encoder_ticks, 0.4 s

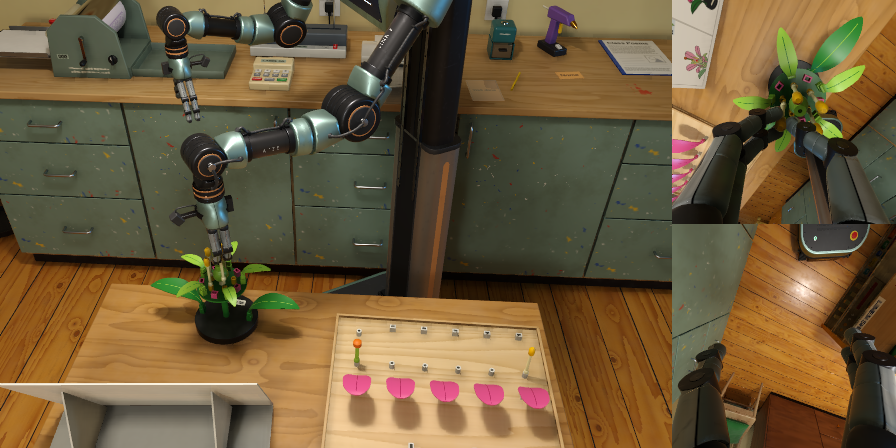R joints 13 16 93 17 -106 -89, 481 -330 243, 0 0 -100, 0 100 0, 126, tips 0 -75 146, 12 74 147, -12 74 147. L joints 34 6 61 3 -95 85, 590 296 225, -1 3 -100, -4 -100 -3, 1, tips 0 10 145, 12 -9 147, -12 -8 147. Torso joints 945. Base. Camera 822 1311 1111, -35 -70 -62, -90 44 0
2191,2233,3111,2236,844,1035,126,0,-75,146,12,74,147,-12,74,147,2432,2116,2739,2086,970,3013,1,0,10,145,12,-9,147,-12,-8,147,945,0,0,2048

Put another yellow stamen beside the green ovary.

2191,2232,3111,2236,844,1035,126,0,-75,146,12,74,147,-12,74,147,2431,2118,2739,2088,970,3012,0,0,6,144,12,-5,145,-12,-6,146,945,0,0,2048
